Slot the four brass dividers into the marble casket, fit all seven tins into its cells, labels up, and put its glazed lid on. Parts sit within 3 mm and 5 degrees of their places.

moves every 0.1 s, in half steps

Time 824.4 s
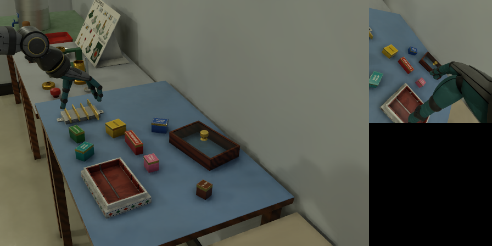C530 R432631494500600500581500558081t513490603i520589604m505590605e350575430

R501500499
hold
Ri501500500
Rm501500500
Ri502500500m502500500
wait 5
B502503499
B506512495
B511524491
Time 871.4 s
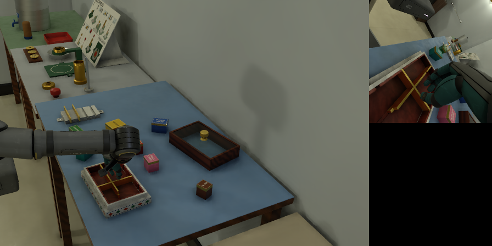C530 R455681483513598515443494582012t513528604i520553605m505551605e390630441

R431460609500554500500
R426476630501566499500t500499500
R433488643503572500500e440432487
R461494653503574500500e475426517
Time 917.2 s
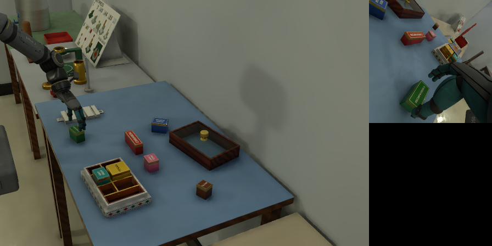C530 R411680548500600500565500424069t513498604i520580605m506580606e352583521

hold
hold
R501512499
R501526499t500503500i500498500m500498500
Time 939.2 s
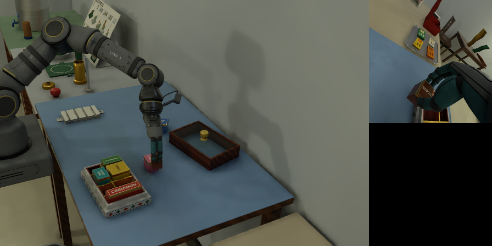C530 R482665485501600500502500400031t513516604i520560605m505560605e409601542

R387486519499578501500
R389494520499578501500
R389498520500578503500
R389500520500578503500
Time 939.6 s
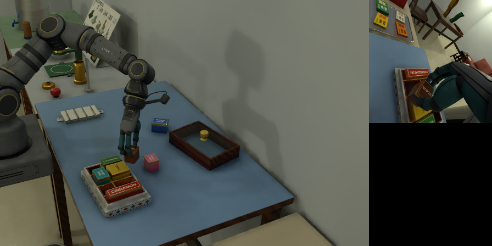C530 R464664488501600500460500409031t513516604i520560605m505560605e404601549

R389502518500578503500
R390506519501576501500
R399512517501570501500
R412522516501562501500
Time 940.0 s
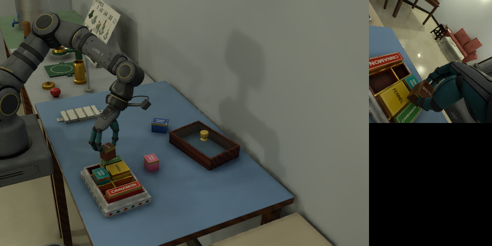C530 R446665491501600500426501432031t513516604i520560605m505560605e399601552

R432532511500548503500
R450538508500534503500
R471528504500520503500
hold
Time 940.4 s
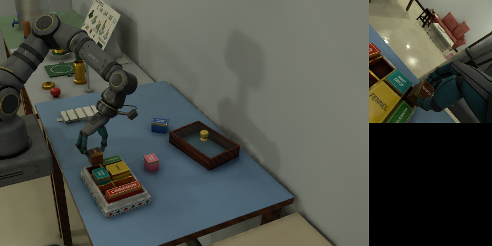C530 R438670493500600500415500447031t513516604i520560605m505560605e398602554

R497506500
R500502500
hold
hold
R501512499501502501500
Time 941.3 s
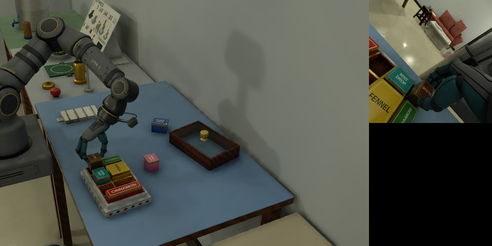C530 R438675493497600500413498450031t513516604i520560605m505560605e401604553

R501522499
R500520500
R500518500
R500514500
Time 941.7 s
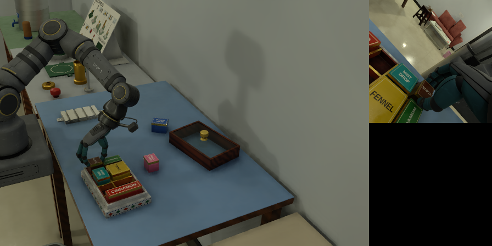C530 R438679493497600500413497450031t513516604i520560605m505560605e403606554

hold
Rm500493498
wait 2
Rt500507499i500496499m500497499
Rt500501500i500500501m499500500
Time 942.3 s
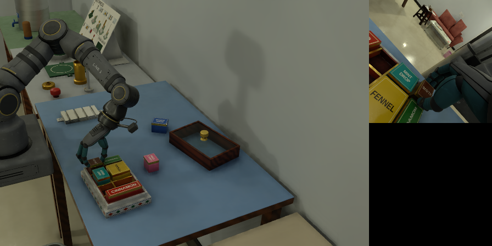C530 R438679493498600500413498450031t513516604i520560605m505560605e403606554

Rt500499500i500501500m500501500
Rt500498500i500501500m500501500
Rt500497500i500502499m500502500
Rt500496500i500502500m500503500
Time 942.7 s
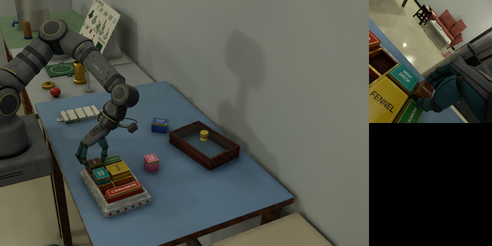C530 R438679492498600500413498450035t513515604i520563605m505563605e403606554

Rt500494501i500505500m500505500
Rt500493501
Rt500492501
Rt500492500
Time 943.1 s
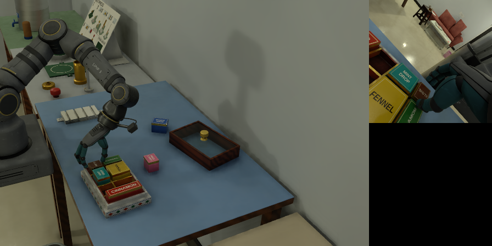C530 R438679492498600500413498450042t513513604i520567605m505568605e403606554

hold
Rt500493500
hold
hold
hold
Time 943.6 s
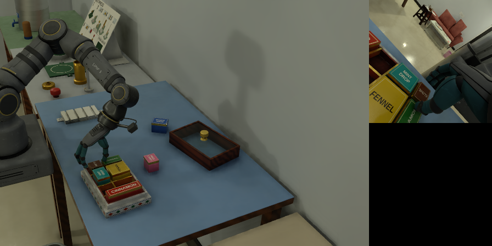C530 R438679492498600500413498450047t513508604i520567605m505568605e403606554

R504484504500496500500t500493500i500504500m500503500
R508466512500488500500t500487499i500509500m500509500
R517456528500472500500t500488499i500512500m500512500
R526458546500456500500t500495500
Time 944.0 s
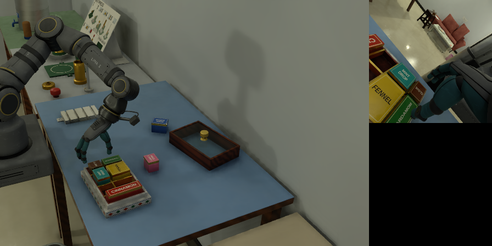C530 R439674495498600500418498443069t512496604i520578606m505578605e400604554

R537470564500440500500t500501501
R543480574500430500500
R546490580500424500500
R549496583501422499500
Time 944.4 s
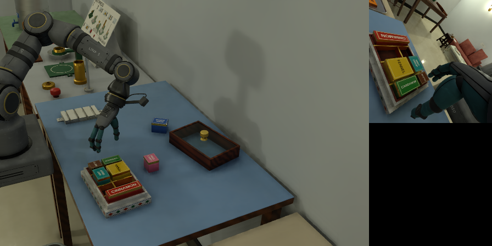C530 R446671507498600499446498416069t512498605i520580605m505580605e390602558

R549500583501420499500
R549502583501420499500
R549502583500422500500
R549502583501422499500
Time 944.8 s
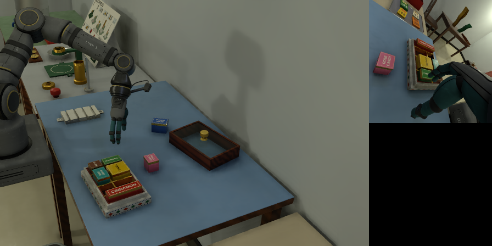C530 R454671521499600499488499401069t512498605i520580605m505580605e383600560

R549502583501422499500
R549504583501422499500
R549504583501422499500
R549506583500422500500
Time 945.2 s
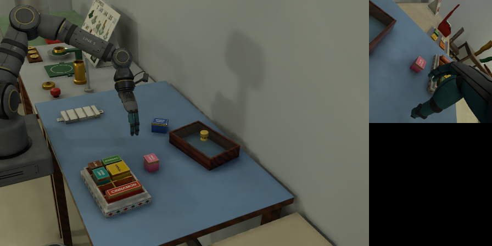C530 R461672532499600499527499404069t512498605i520580605m505580605e378598559

R549506583501420499500
R549506583501420499500
R549504583503420500500
R547504581503422500500
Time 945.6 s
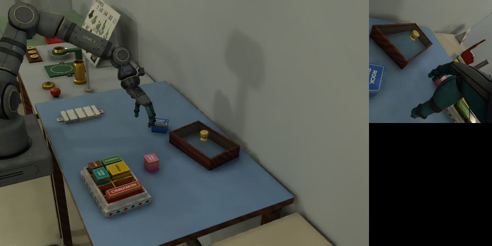C530 R470673548500600499571500429069t512498605i520580605m505580605e378596557

R549508580503422500500
R549512580501424499500
R546518574501428499500
R541522566501436499500
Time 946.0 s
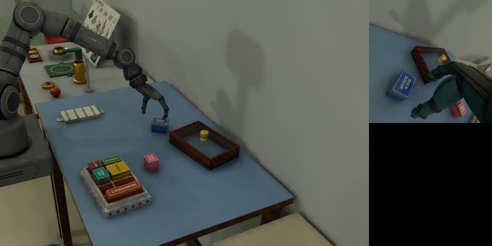C530 R477675560500600499592500460069t512498605i520580605m505580605e383594554

R532530550503450500500
R524532535503464500500
R515526519503478500500
hold
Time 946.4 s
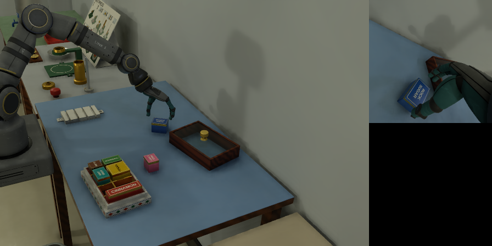C530 R482680567500600500599500485069t512498605i520580605m505580605e389594552

hold
R501500499500500500500
hold
hold
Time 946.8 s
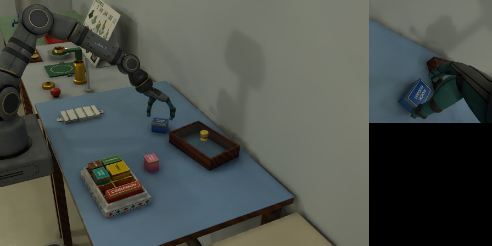C530 R482680567500600500599500485069t512498605i520580605m505580605e390594551

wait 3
R500500497
hold
hold
R501500499
hold
hold
R501512499
R501526499t500501500i500497500m500497500
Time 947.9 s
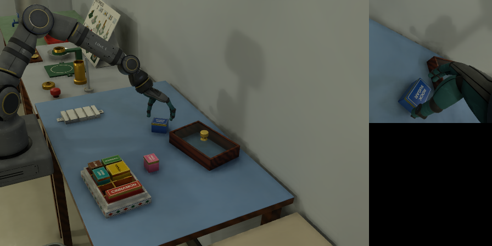C530 R482681567500600500599500485069t512498605i520580605m505580605e390595552

R501536499t500503500i500495500m500495500
R501538499
R500528500t500503500i500495500m500495500
Rt500503500i500495500m500495500
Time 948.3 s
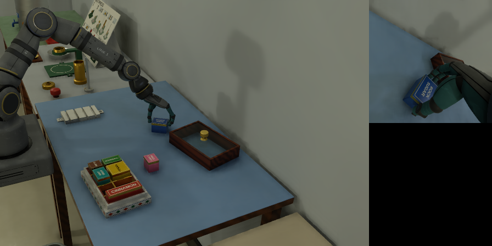C530 R482687567500600500599500485059t513502605i520574605m505574605e391597553

R500504497i500495500m500495500
R500500497t500502500i500495500m500495500
Rt500502500i500495500m500495500
Rt500498500i499500500m500495500
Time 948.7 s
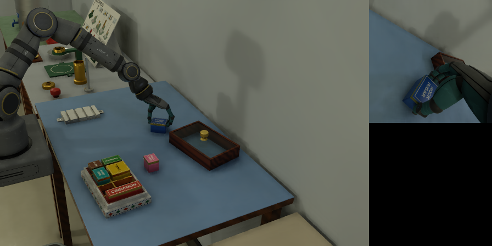C530 R482687567500600500599500485054t513503605i520569605m505570605e391597554

Rt500503500i500499500m500499500
Rt500510500i500497500m500498499
Rt501516500i500494500m500496499
Rt501513500m500495499
Rt501513499i499492499m500493498
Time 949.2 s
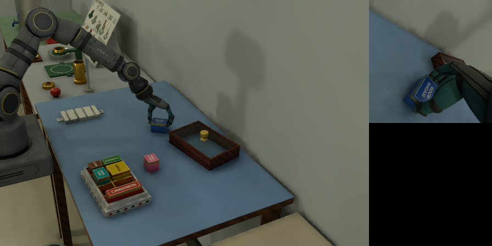C530 R482687567500600500599500485052t513505605i520569606m505569605e391597554

hold
Rm500493499
hold
R500488497
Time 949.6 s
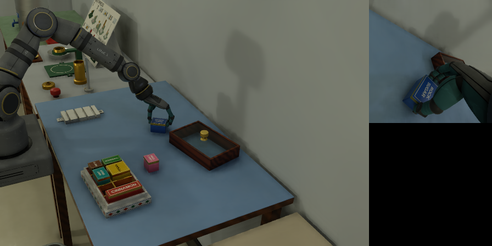C530 R482687567500600500599500485051t513504604i520568605m505568605e391597554

R499472493500498500500
R497448479500496500500
R493426457500490500500
R488416430500486500500
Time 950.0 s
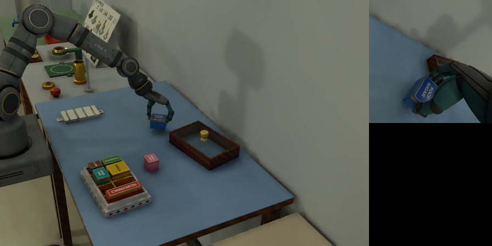C530 R481680564500600500599500487051t513504604i520568605m505568605e390593550

R483414402500478500500
R488432378500474503500
R502456363500468503500
R515474353500466500500
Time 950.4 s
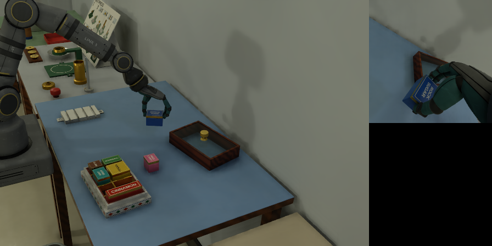C530 R479670549500600500600500499051t513504604i520568605m505568605e388582531

R521484348500466500500e516482393
R517486344499468499500
R506488340499468499500
R493488338499468499500
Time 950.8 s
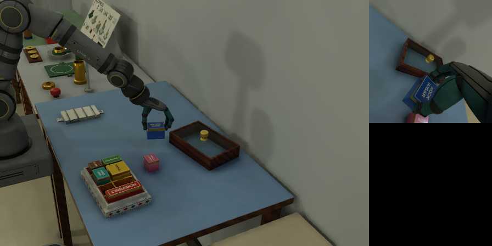C530 R482667522499600500598501519051t513504604i520568605m505568605e390579515

R476488340500468500500
R462490343501468499500
R445494347501468499500
R433502361499470499500
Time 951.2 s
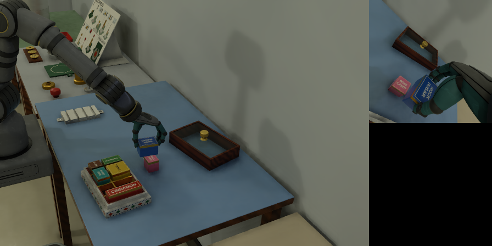C530 R476665496500600500593500536051t513504604i520568605m505568605e389579505

R426514383499472499500
R432526411500478500500
R447536440500484500500
R466538463499490501500
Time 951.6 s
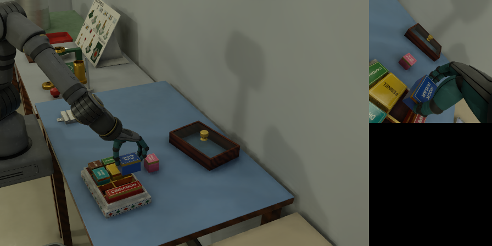C530 R466668481501600500588500548051t513504604i520568605m505568605e388579500

R482528481499494501500
hold
hold
hold
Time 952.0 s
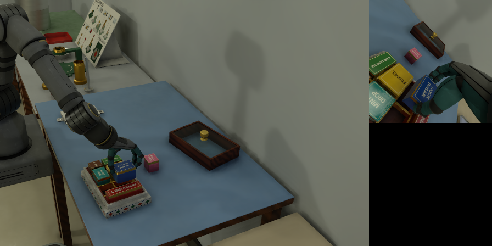C530 R462672477500600500586500551051t513504604i520568605m505568605e390580499

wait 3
R501498501
hold
Rt500514500
R501500501
hold
R501500501
hold
R501504501
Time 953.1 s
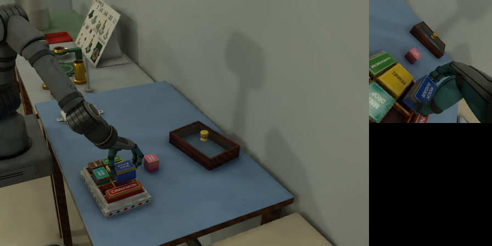C530 R462672478500600500586500551051t513504605i520568605m505568605e390580499

R503516503
R504526504
R504530504
R503528503
